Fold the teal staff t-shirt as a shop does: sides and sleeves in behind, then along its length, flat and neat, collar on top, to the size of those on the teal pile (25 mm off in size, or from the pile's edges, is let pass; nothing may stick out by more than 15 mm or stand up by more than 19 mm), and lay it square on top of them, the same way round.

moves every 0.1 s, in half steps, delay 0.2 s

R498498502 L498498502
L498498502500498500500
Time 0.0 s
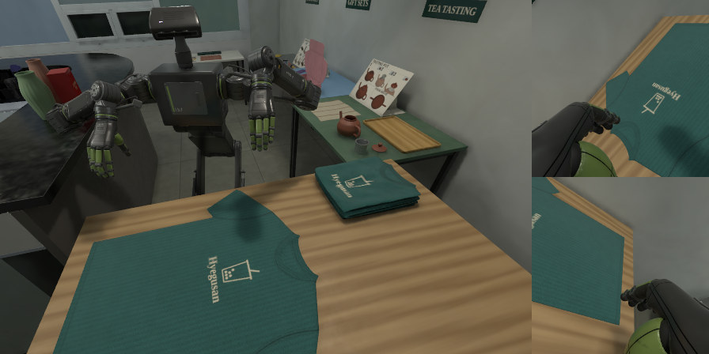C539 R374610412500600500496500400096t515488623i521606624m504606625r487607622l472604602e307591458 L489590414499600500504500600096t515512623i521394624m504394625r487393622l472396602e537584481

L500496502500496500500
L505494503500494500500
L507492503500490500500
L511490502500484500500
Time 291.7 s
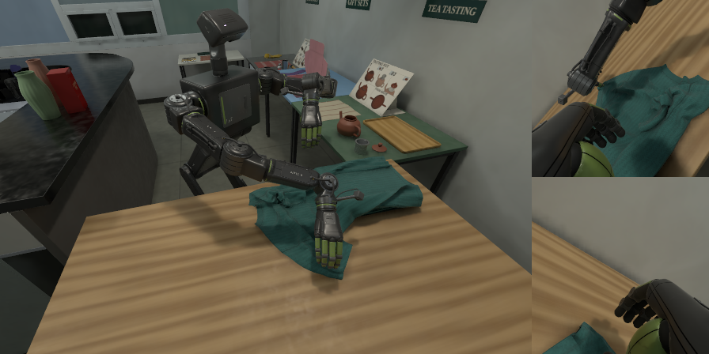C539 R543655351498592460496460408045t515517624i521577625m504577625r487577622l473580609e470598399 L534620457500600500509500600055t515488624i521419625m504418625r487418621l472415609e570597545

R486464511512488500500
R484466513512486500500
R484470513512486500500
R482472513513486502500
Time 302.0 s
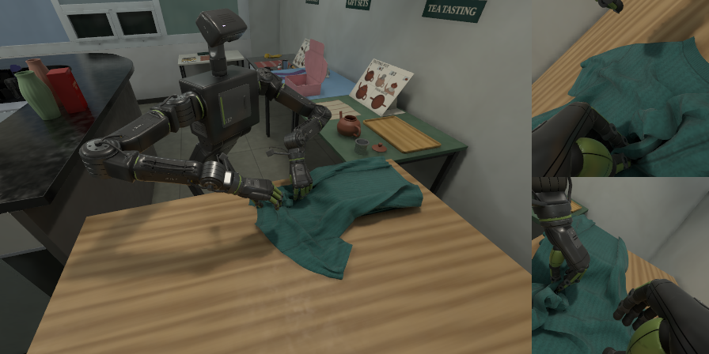C539 R496638392526596514596473509035t515522625i521572625m504572625r487572622l473575609e387586384 L524665426500600500480500598000t513459625i521447626m502450626r487453622l472451609e559621516

hold
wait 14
L500488502
L500480502500502500500
L502474500500504500500
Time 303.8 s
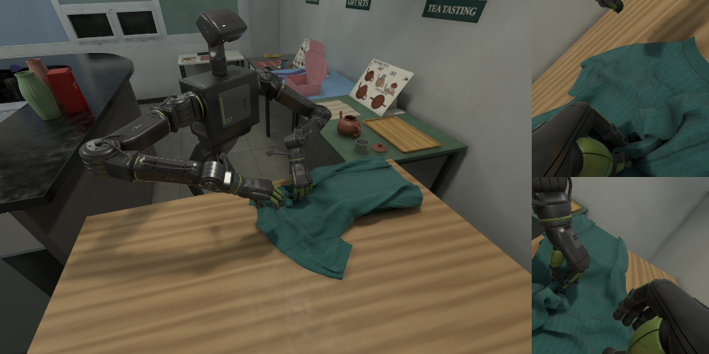C539 R496638392526596514596473509035t515522625i521572625m504572625r487572622l473575609e387586384 L524665426500600500480500598000t515458625i522446627m504450627r487453622l472451609e559621516

L504470499500506500500
L504468499500506500500
L504468497500508500500
L507468495500510500500
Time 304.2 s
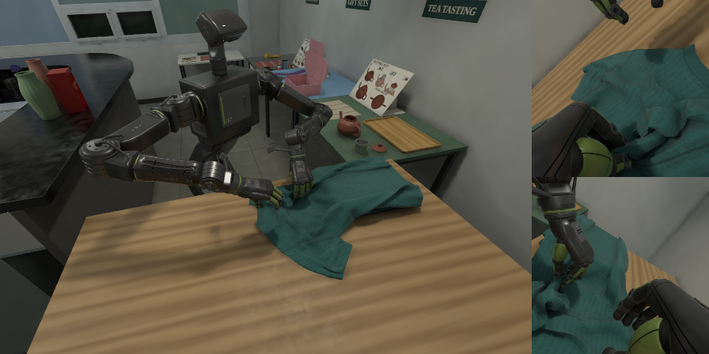C539 R496638392526596514596473509035t515522625i521572625m504572625r487572622l473575609e387586384 L525660425500600500483500599000t515458625i522446627m504450627r487453622l472451609e560617515

L510468490500510500500
L514468487498512500500
L516472485498514500500
L516476485500516500500
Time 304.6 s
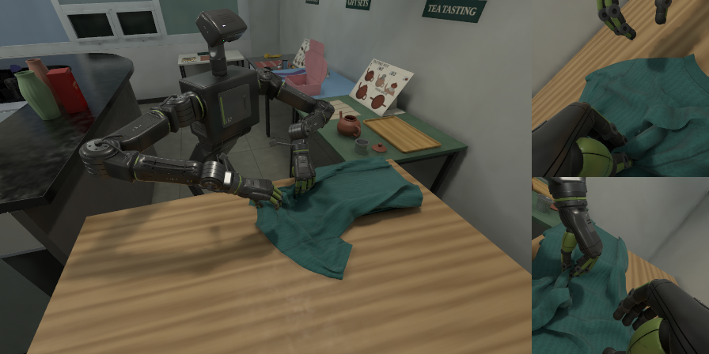C539 R496638392526596514596473509035t515522625i521572625m504572625r487572622l473575609e387586384 L526653423500600500491500600000t515458625i522446627m504449627r487453622l472451609e562613514

L514478485500516500500
L512480488500516500500
L512484488500516500500
L510488488498514500500e503484493
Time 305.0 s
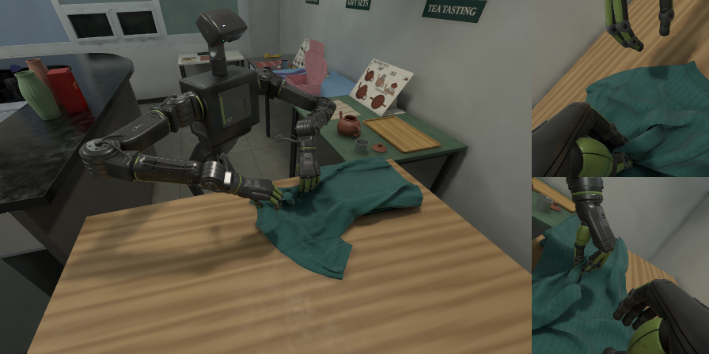C539 R496638392526596514596473509035t515522625i521572625m504572625r487572622l473575609e387586384 L530648419500600500502500600000t515458625i522446627m504449627r487453622l472451609e563610512

L509490492498512500500
L506494497
hold
hold
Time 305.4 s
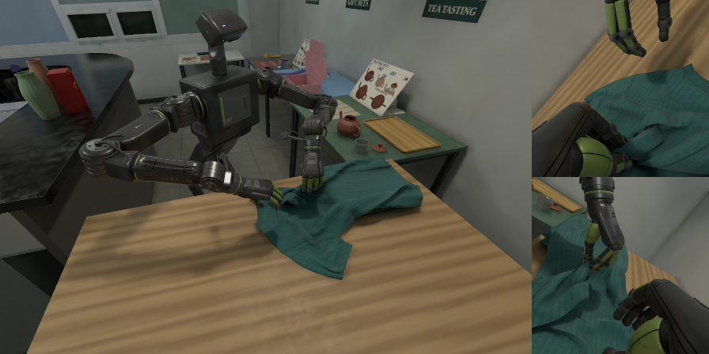C539 R496638392526596514596473509035t515522625i521572625m504572625r487572622l473575609e387586384 L532646417500600500512500599000t515458625i522446627m505449627r487453622l472451609e563607511

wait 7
R504502509500500498500t500506500i500496500m500496500r500495500l500495500 L501502504
R507506515497500494500 L501506504
R511510516497498494500t500506500i500496500m500496500r500495500l500495500 L503510504
R511512518499496494500t500505500i500496500m500496500r500495500l500495500 L503512504
